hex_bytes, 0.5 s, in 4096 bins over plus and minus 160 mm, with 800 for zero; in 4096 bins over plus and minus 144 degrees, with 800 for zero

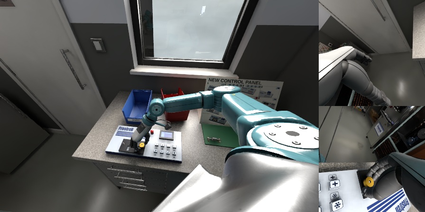R -88 510 282, 1 100 1, -83 1 -56, 26, tips 15 26 124, 24 68 125, 6 67 125. L -485 212 29, 0 100 0, 60 0 -80, 96, tips 15 12 123, 21 -106 124, 4 -106 125. Base. Head -37 41. Camera 564, 0 66 75, 100 0 0

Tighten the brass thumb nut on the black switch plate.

80080A7F57FC7F84BCB88800800800800800800800800800800800800800800800000800800800800800800800800800800800800800800
